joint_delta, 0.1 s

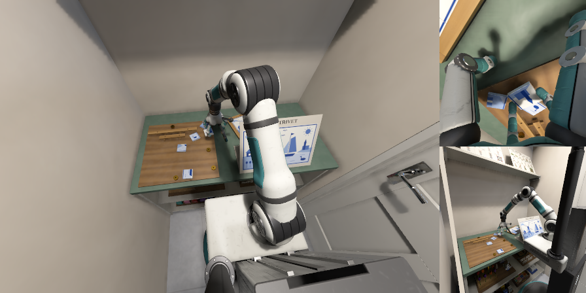R joints -12 40 93 0 47 -88, 627 124 58, 0 1 -100, -17 99 1, 96, tips 0 -55 146, 112 -36 130, 33 45 147, -34 45 146, -113 -36 129. Torso joints 644. Base. Head -8 56. Camera 13 179 778, 55 -8 -83, -13 -99 0

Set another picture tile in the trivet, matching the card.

R546490502499508530485t500500500i500500500m493499499r506499499l500500500 B500500500 E500500
